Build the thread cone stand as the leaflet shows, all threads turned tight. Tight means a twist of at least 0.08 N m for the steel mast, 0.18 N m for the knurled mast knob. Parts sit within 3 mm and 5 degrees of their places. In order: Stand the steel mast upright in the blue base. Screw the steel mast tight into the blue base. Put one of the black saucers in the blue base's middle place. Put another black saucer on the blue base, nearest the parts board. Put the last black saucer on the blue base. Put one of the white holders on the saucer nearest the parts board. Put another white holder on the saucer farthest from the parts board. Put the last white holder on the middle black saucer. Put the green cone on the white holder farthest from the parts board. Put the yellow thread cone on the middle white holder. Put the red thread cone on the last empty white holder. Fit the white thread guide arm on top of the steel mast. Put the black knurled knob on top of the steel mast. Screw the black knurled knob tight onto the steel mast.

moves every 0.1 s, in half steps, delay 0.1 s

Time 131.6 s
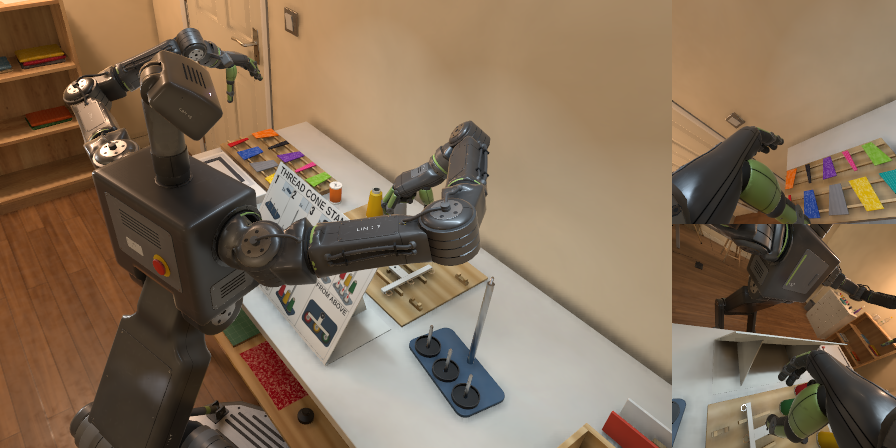C538 R549689498500600499400500508047t515516625i524578625m506578625r490540566l479539560e557641427 L445670626517596521439527425096t515512623i521394624m504394625r487393622l472396602e354657573

R429544589t500504500i500497500m500497500r500500499l500500499
R429544591502502501500t500500499i500499500m501500500r500500499l501500500
R429542591502504501500t500505500i500497500m500498500l501500499
R429542591t500501500i501500500m500499500r500500501l501500500
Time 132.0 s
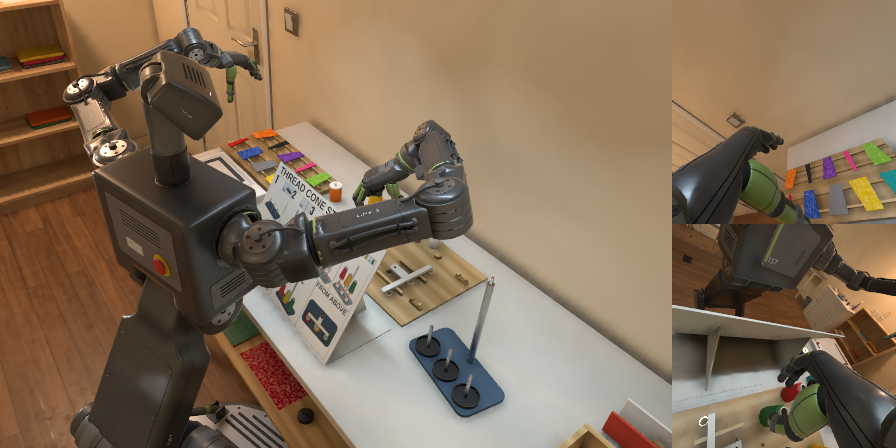C538 R534699518500600499400500510043t515518624i524575625m506576625r490540566l479539559e557642444 L445670626517596521439527425096t515512623i521394624m504394625r487393622l472396602e354657573

R429542591503502499500i500501500
R429542591503502499500t500499500i500501500
R429542591502504501500m500501500e467524596
R429544591e461536595
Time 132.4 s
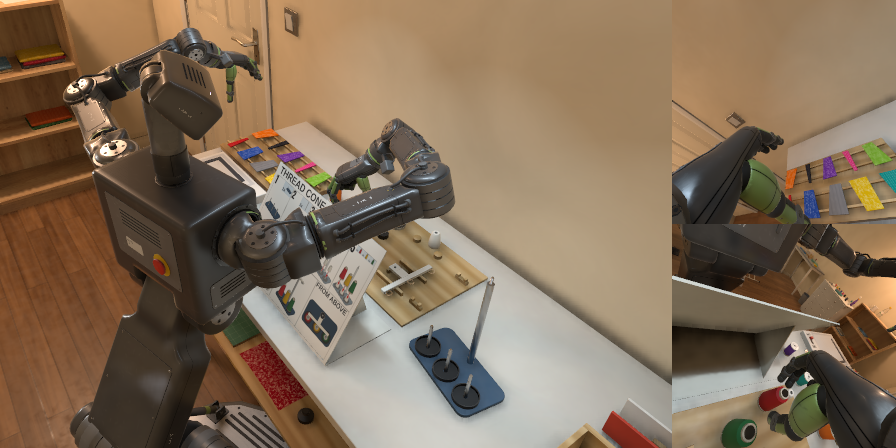C538 R518708538500600499401500511041t515519624i524575625m506575625r490540566l479539559e553646464 L445670626517596521439527425096t515512623i521394624m504394625r487393622l472396602e354657573

R429544589503502499500e455546595
R435546584503502499500e448546588 L501498496
R450558564e453544569
R469572538e466558546
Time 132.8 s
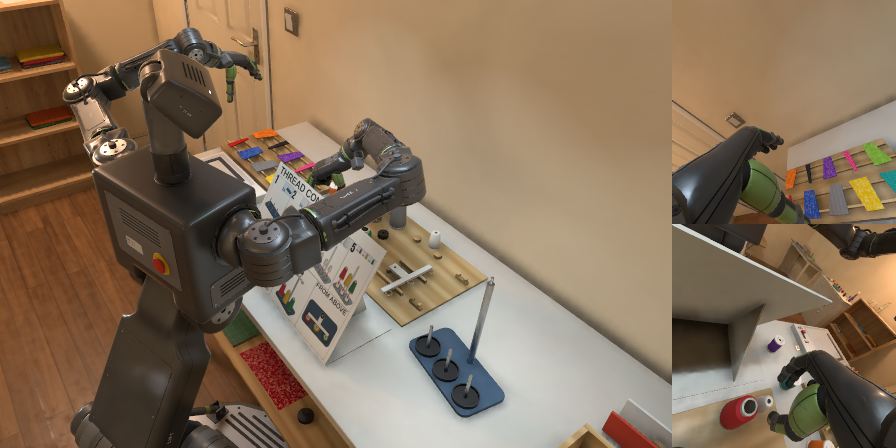C538 R503719557500600499401500513042t515519624i524575625m506576625r490540566l479539559e543654484 L445670627517596521439527425096t515512623i521394624m504394625r487393622l472396602e354657573

R489570515e484560524
R499556502
R503530499
R499510496500502500500
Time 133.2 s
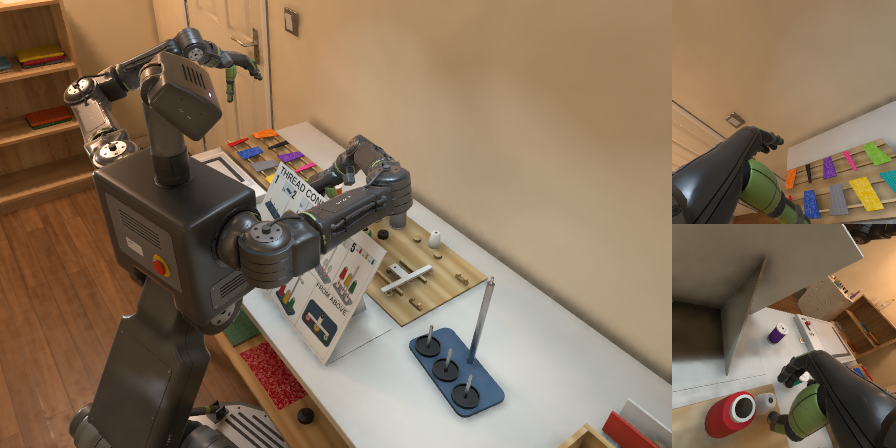C538 R501733561500600499401500513042t515519624i524575625m506576625r490540566l479539559e539665490 L445670626517596521439527425096t515512623i521394624m504394625r487393622l472396602e355658573

hold
R501496498
hold
hold
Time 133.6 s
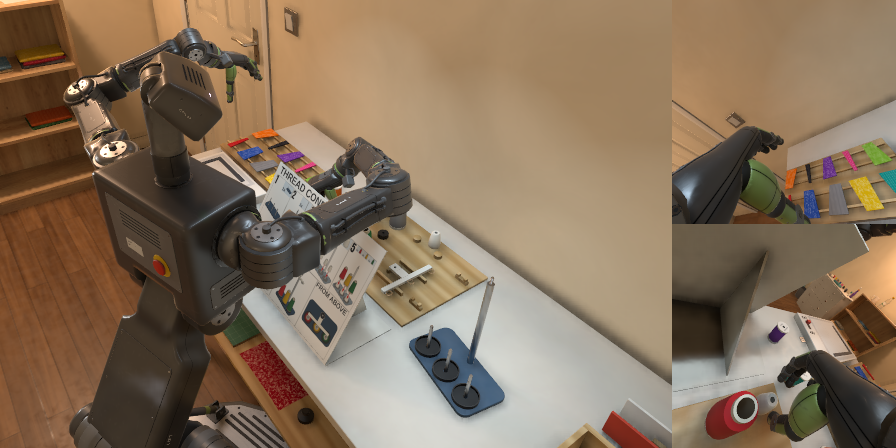C538 R501733561500600499401500514042t515519624i524575625m506576625r490540566l479539559e539666490 L445670626517596520439527425096t515512623i521394624m504394625r487393622l472396602e355658573

hold
hold
R501498496
hold
R501498496
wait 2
Re496490505
R499498496e493476508 Le500496500
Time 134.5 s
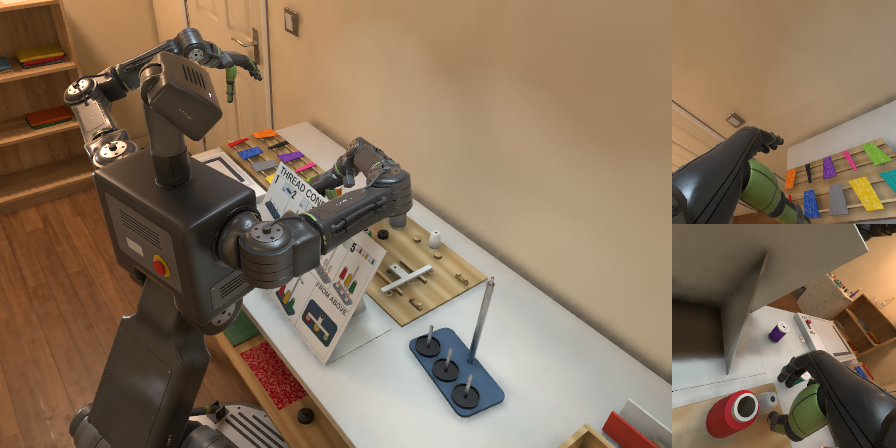C538 R501733561500600499401500514042t515519624i524575625m506576625r490540566l479539559e539666490 L445670627517596520439527425096t515512623i521394624m504394625r487393622l472396602e355658573

Re488468511
Re486462512
Re482466515
Re483470513
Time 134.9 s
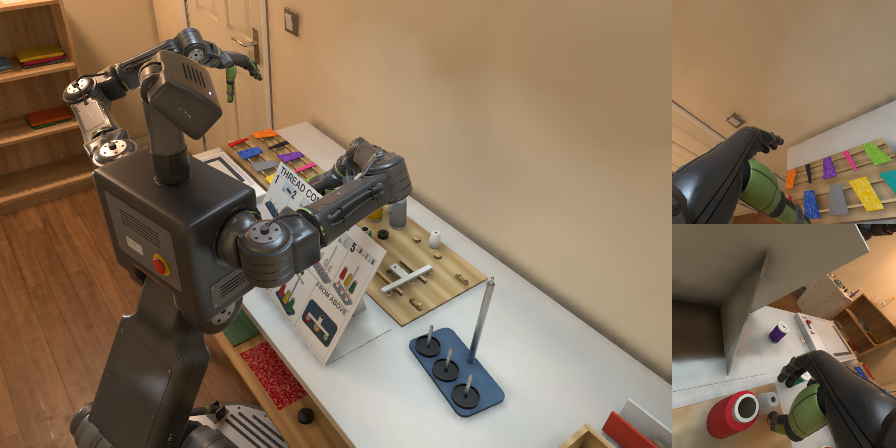C538 R501733561500600499401500514042t515519624i524575625m506576625r490540566l479539559e537659492 L445670626517596521439527425096t515512623i521394624m504394625r487393622l472396602e354657573

hold
hold
hold
R499516497502498501500
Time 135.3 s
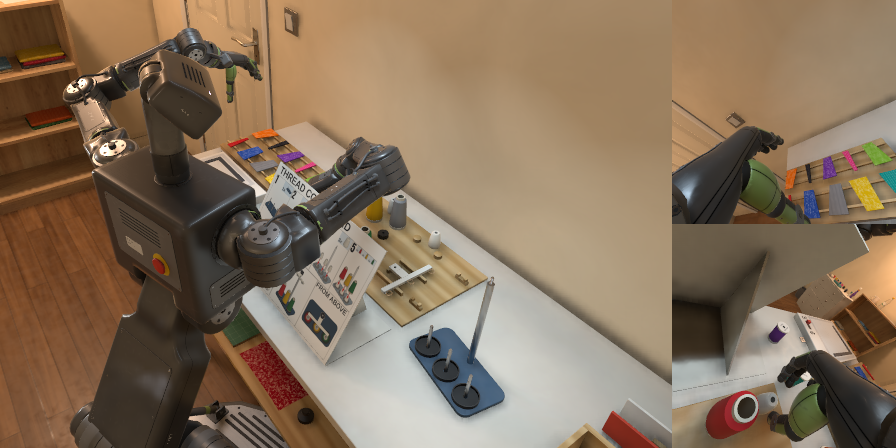C538 R501733561500600499401500514042t515519624i524575625m506576625r490540566l479539559e535655493 L445670627517596521439527425096t515512623i521394624m504394625r487393622l472396602e354657573

R499534497e501540503
R499538497e503546499
R501532496e502540501
R499530496e500540500 Le503506503
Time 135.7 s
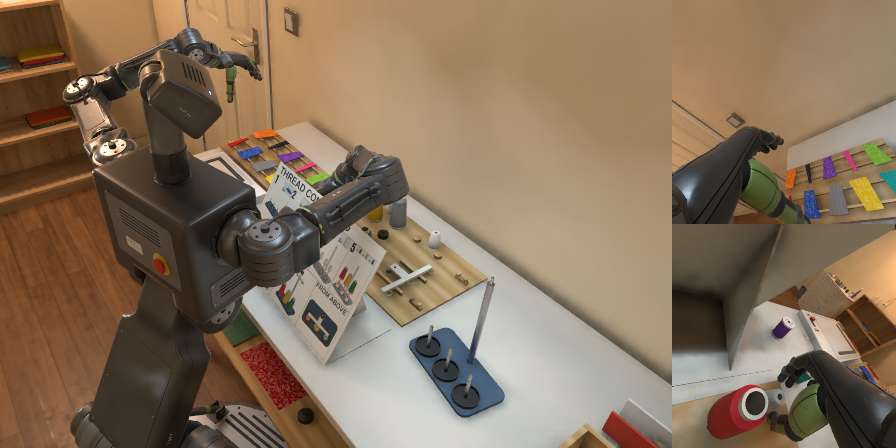C538 R501740561500600500401500513042t515519624i524575625m506576625r490540566l479539559e536661493 L445671627517596520439527425096t515512623i521394624m504394625r487393622l472396602e354657573

R499524497e498536499
R501514498e497524501
hold
hold
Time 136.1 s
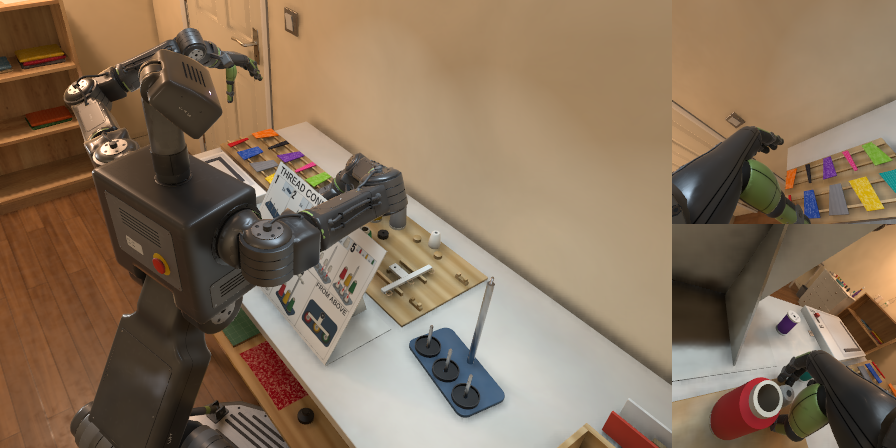C538 R501745561500600500401500513042t515519624i524575625m506576625r490540566l479539559e536668493 L445671627517596520439527425096t515512623i521394624m504394625r487393622l472396602e355658573

Rt500505500i500495500m500495500
hold
Rt500505500i500495500m500495500
Rt500504500i500495500m500495500
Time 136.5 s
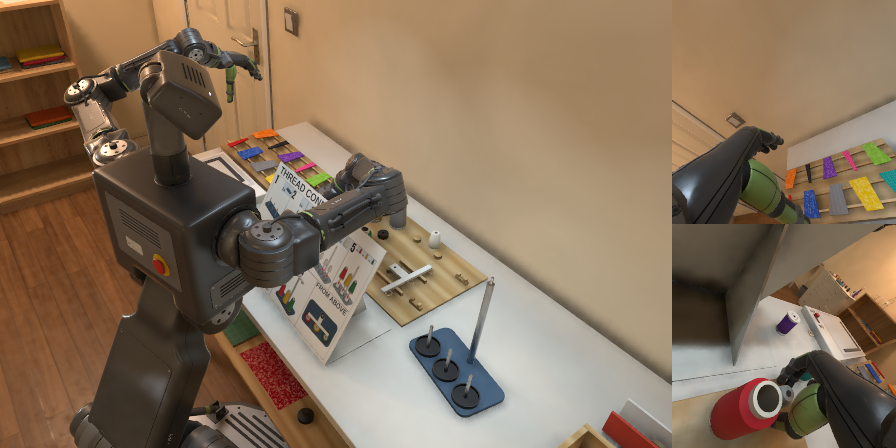C538 R501745561500600500401500513035t515522624i524572625m506572625r490540566l479539559e536668493 L445670626517596521439527425096t515512623i521394624m504394625r487393622l472396602e355658573

Rt500504500i500495500m500495500
Rt500504500i500495500m500495500
Rt500499500i500499500m500495500
Rt500501500i500498500m500499500
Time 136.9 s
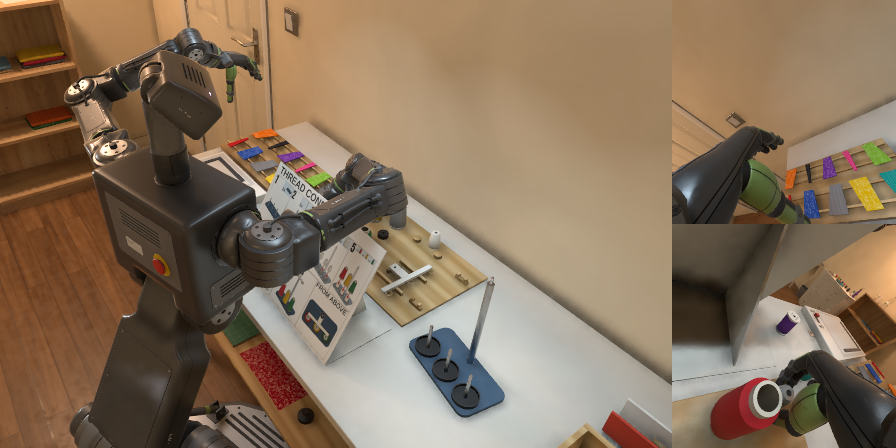C538 R501745561500600500401500513026t515525625i524566626m506565626r490540566l479539559e536668493 L445670626517596520439527425096t515512623i521394624m504394625r487393622l472396602e355658573

Rt501508498i499496499m500498499r500500499
Rt501513497i499494498m500497498r500500497l500500497
hold
Rm500495498r500500497
Rt501511498i499494499r500500497l501500498
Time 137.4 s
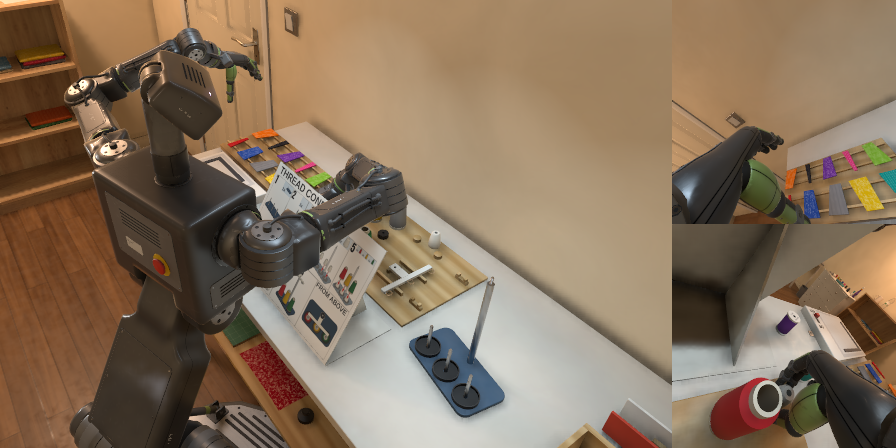C538 R501745561500600500401500513024t515526624i524566625m506565625r490540564l479539557e536668493 L445670627517596520439527425096t515512623i521394624m504394625r487393622l472396602e355658573

Rr500500497l501501498
Rt501512497r500500497l500501498
R499494496i499493498r500500497l500500498
R499468496l500500498e506494496
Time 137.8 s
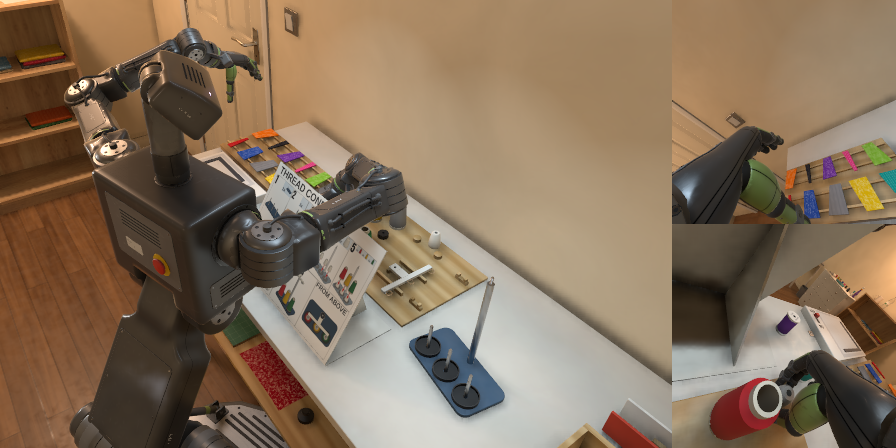C538 R501745561500600500401500513024t515527624i524566626m506565625r490540561l479540555e536668493 L445670626517596520439527425096t515512623i521394624m504394625r487393622l472396602e355658573

R501436498t501512497r500501498l500501498e513490487
R503414497m500494498l500501498e514474488
R505406491t502513497i499493498r500501498 Le502496501
R517406480500494500500r499501499l500501499
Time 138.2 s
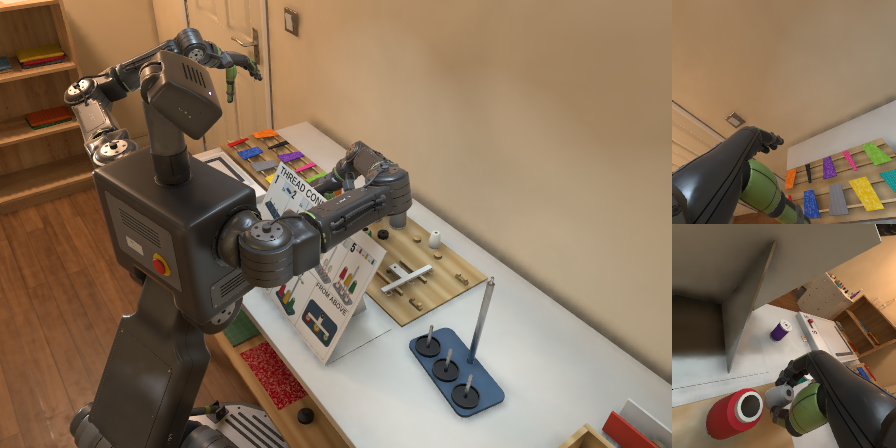C538 R501733561500600500401500513023t515527624i524565626m506565625r491540558l479541552e539665490 L445670627517596520439527425096t515512623i521394624m504394625r487393622l472396602e355658573

R533414464500488500500
R558442439500480500500t502515496i499492498r499501499
R577464418500474500500r500502499
R587482406498470499500e539494439
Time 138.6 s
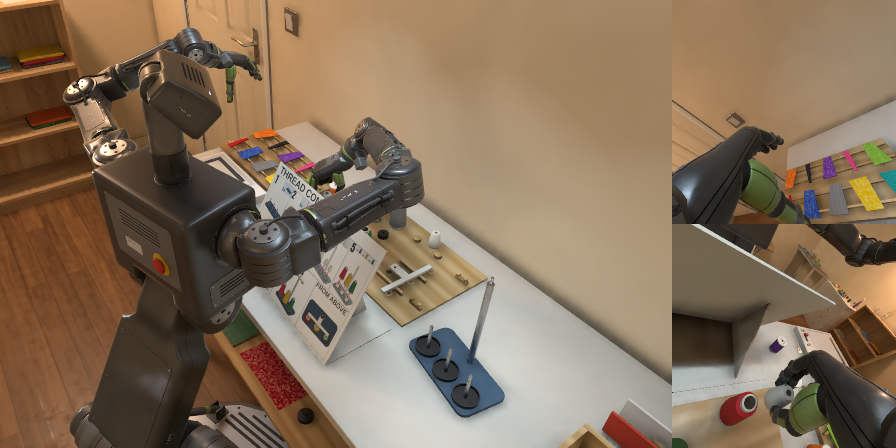C538 R508716554500600501400500504023t515527624i524565625m506565625r490541557l478542551e544656483 L445670627517596520439527425096t515512623i521394624m504394625r487393622l472396602e355658573

R588488404497468501500e532490439
R588492404497468501500e530498440
R586492402500468500500e528498438
R583492399500468500500e525496435
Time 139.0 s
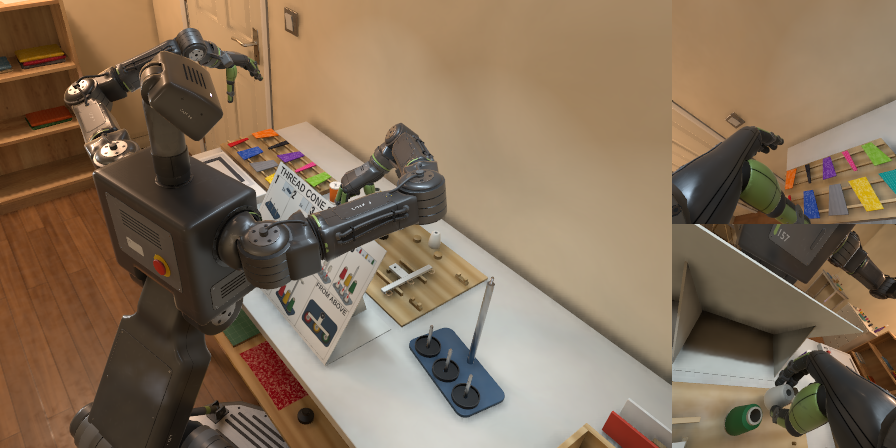C538 R527713534500600500402500482023t515527624i524565626m506565625r490543556l478542551e553655468 L445670626517596520439527425096t515512623i521394624m504394625r487393622l472396602e355658573

R579494393498468499500e521496433
R572494389498468499500e517488428
R564492386498468499500e514490425
R557492382498468499500e511498420
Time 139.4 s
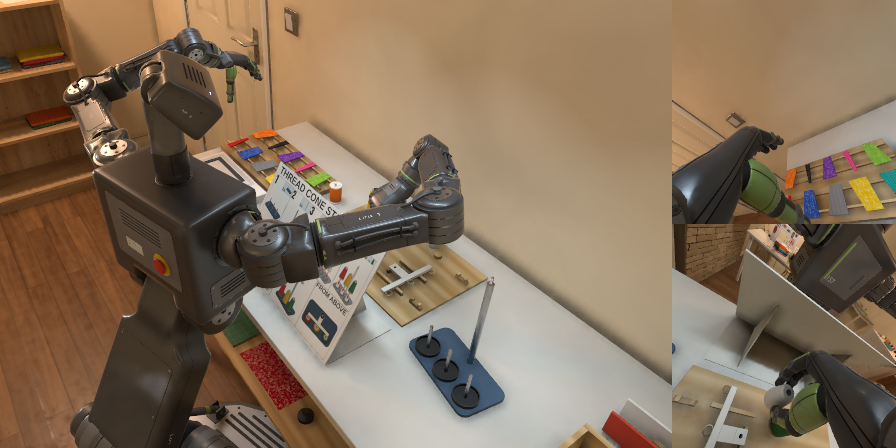C538 R544712511500600501409500459023t515527624i524565626m506565625r490543556l478542551e558653452 L445670626517596520439527425096t515512623i521394624m504394625r487393622l472396602e354658573

R552494378498468499500e507502414
R548494377498468499500e502504410
R546492376497468501500e496508408
R544492377499468502500e490506408
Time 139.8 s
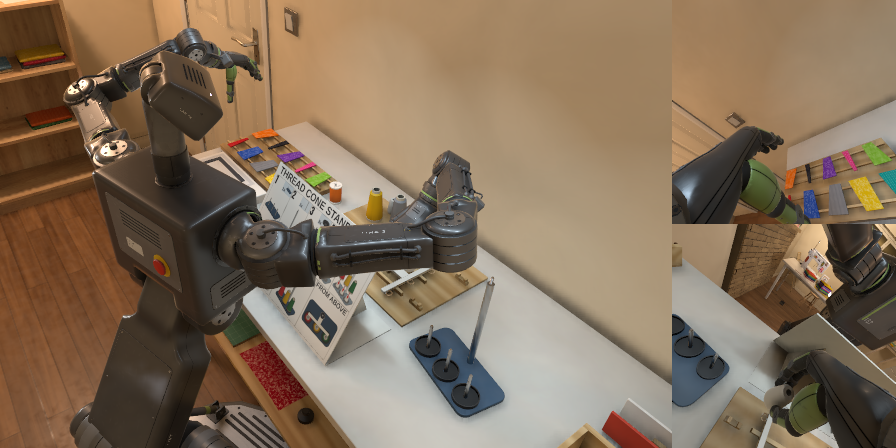C538 R554710489500600501419500441023t515527624i524565626m506565625r490543556l478542551e559653432 L445670626517596520439527425096t515512623i521394624m504394625r487393622l472396602e354658573

R542498381498470499500e484490419
R535522404498476499500e484492438
R524548432498482499500
R512560464498490499500
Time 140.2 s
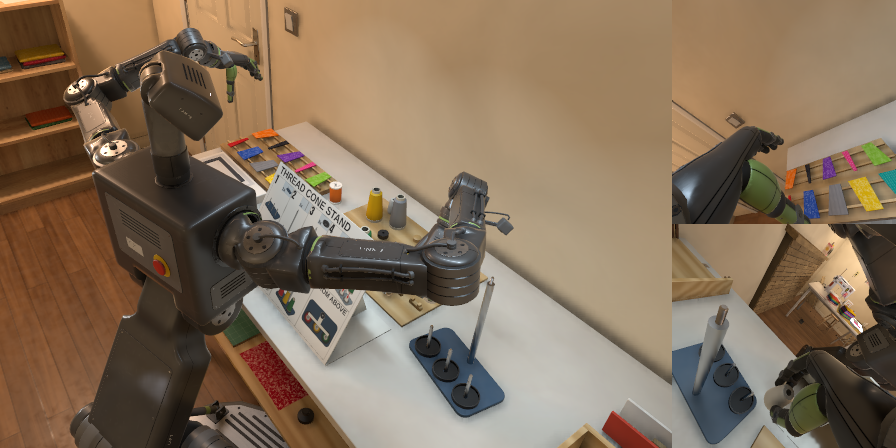C538 R564711462499600501435500424023t515527624i524565626m506565625r490543556l478542551e556652414 L445670626517596521439527425096t515512623i521394624m504394625r487393622l472396602e355658573

R504556487
R501534498
R498510499
hold
